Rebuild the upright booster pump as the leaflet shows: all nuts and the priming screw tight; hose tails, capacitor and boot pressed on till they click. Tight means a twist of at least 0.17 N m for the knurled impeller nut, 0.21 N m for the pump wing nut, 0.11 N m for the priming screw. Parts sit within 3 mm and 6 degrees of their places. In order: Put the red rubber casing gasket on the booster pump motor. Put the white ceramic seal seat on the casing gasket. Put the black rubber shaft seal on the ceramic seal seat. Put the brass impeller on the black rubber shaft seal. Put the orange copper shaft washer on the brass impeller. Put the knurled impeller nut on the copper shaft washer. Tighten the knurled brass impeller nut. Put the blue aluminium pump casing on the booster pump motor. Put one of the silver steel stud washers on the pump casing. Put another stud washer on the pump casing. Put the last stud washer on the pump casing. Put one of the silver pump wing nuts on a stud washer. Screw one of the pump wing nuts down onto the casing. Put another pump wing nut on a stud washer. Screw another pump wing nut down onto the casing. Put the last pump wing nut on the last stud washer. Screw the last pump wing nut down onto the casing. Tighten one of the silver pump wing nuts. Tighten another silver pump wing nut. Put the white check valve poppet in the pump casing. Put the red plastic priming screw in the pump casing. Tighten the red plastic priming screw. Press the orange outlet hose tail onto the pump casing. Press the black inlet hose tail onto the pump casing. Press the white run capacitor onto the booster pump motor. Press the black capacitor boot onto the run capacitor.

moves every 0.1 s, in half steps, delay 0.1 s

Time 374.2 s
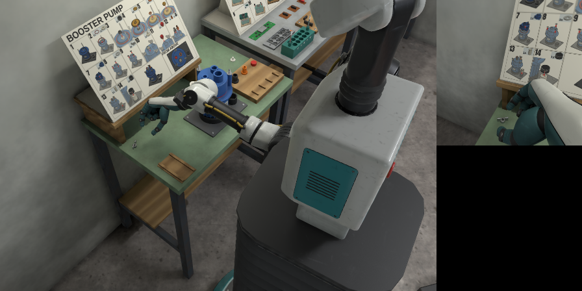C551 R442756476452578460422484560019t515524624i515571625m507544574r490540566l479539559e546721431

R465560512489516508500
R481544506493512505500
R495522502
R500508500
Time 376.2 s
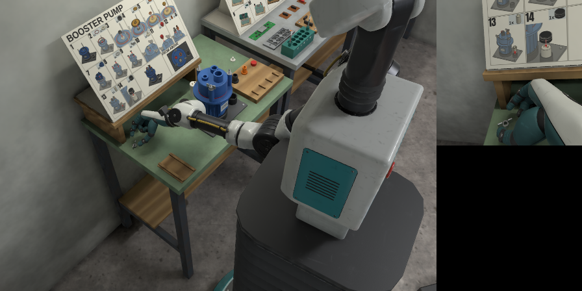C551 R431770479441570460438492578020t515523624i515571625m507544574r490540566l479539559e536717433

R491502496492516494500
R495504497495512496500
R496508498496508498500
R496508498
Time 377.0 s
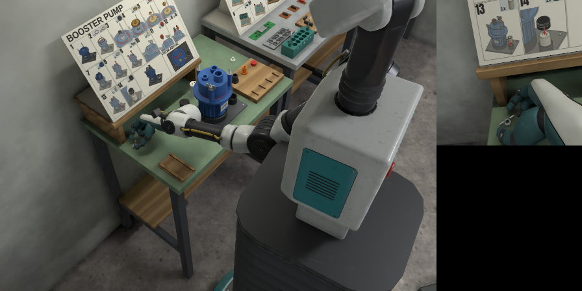C551 R429774479440571463448500585020t515523624i515571625m507544574r490540566l479539559e532715431

R501506498
hold
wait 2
Rt500505500i500496500
hold
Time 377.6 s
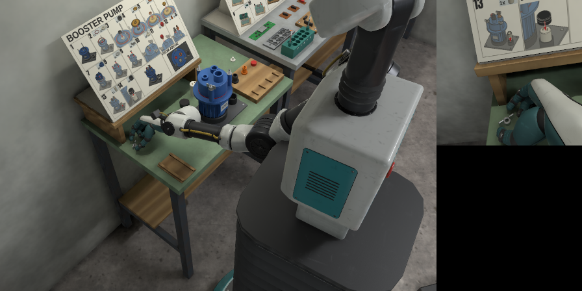C551 R429776479440571463448500585020t515523624i515571625m507544574r490540566l479539559e531714431

Rt500505500i500496500
Rt500504500i500496500
Rt500504500i500496500
Rt500504500i500496500
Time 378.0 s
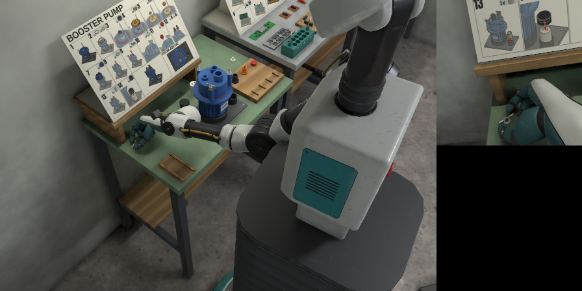C551 R429776479440571463448500585012t515528624i515567625m507544574r490540566l479539559e531714431

Rt500504500i501496500
Rt500504500i501496500
Rt499504500i500496500
Rt500504500i500496500
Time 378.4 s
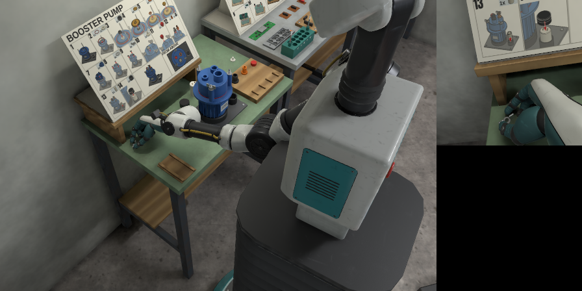C551 R429776479440571463448500585004t515533624i516561625m507544574r490540566l479539559e531714431

Rt500505500i500496500
Rt500505500i500495500
Rt500505500i501495500
Rt500505500i501495500
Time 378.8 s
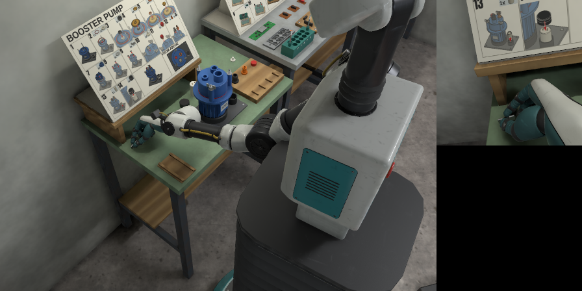C551 R429776479440571463448500585000t515539625i516556626m506544574r490540566l479539559e531714431

Rt500503499i500497499
Rt501507498i501494498m500500498r500501498l500501498
Rm500500497r500500497l501500497
Ri501494498m500500497r500500497l501501497
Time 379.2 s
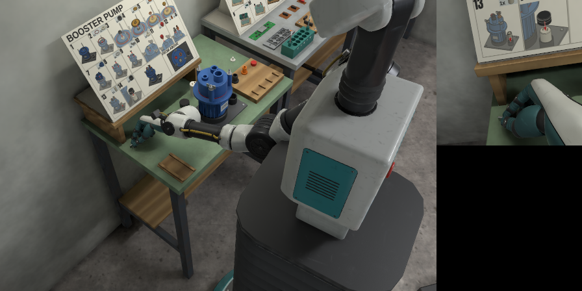C551 R429776479440571463448500585000t515542624i516553625m506544573r490540565l478539559e531714431

Rt500505498m500500497r500500497l501501498
Rt500504499i501495499l500500498
Rt500501500i500498500m500499500r500500501l500499500
Rt500499500i500501500m500500502l500499501
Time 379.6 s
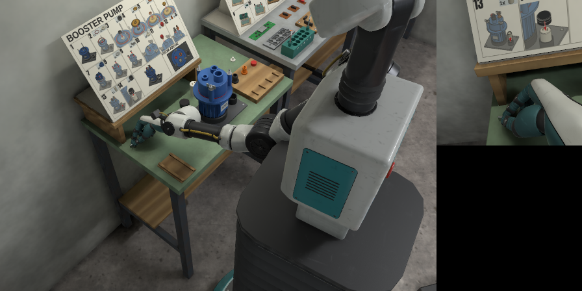C551 R429776479440571463448500585000t515543624i517553626m507544570r490541562l479540556e531714431

Rt500497500i499504500
Rt500496500i499508501l500500501
Rt500487499i498519500m500500502r500500501l500500502
Rt500487499i498521499r500500502
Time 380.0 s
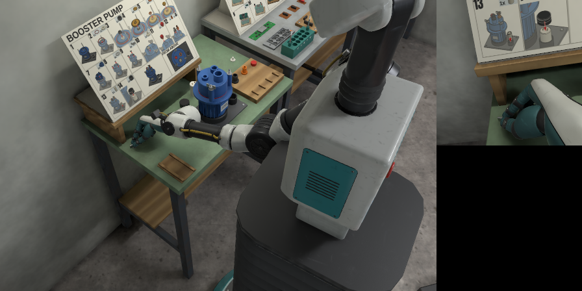C551 R429776479440571463448500585000t515540625i516553626m506544571r490540563l479539557e531714431

Rt500491500i499508498m500500502r500500502
Rt500497500i500499499l501500501
Rr500500501
Rl500500501
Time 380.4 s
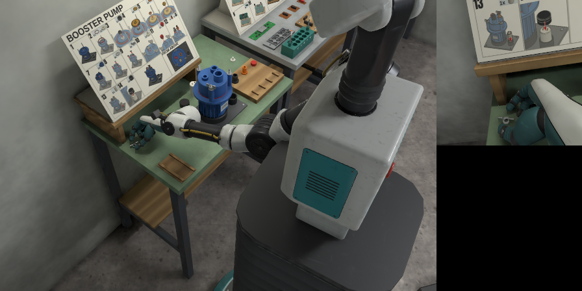C551 R429776479440571463448500585013t515528624i515568625m507544573r490540565l479539559e531714431

R506498501
R512500503
R515502505
R513500504
